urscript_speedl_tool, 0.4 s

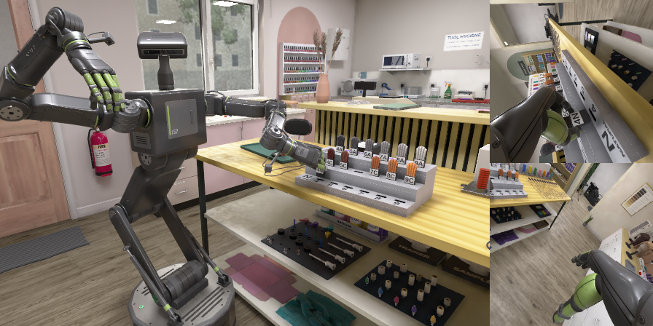R -346 70 768, 0 100 0, 81 0 -59, 96, tips 15 -12 123, 21 106 124, 4 106 125, -13 107 122, -28 104 102. L 270 342 1082, 61 55 56, -67 -1 74, 15, tips 16 -26 124, 15 -67 125, 7 -45 62, -10 -43 56, -22 -41 51. Base. Camera 421, -1 28 96, 100 2 0

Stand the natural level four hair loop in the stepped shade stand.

speedl(in_tool([0.000, 0.000, 0.000, 0.00, 0.00, 0.00]), a=5) # right
rq_move(0) # right
set_thumb([0.000, 0.000, 0.000]) # right
set_index([0.000, 0.000, 0.000]) # right
set_middle([0.000, 0.000, 0.000]) # right
set_ring([0.000, 0.000, 0.000]) # right
set_little([0.000, 0.000, 0.000]) # right
speedl(in_tool([0.021, 0.004, 0.008, 0.00, -0.04, 0.03]), a=5) # left
rq_move(255) # left
set_thumb([0.000, 0.000, 0.000]) # left
set_index([0.000, 0.000, 0.000]) # left
set_middle([0.000, 0.000, 0.000]) # left
set_ring([0.000, 0.000, 0.000]) # left
set_little([0.000, 0.000, 0.000]) # left
set_base([0.000, 0.000, 0.000])
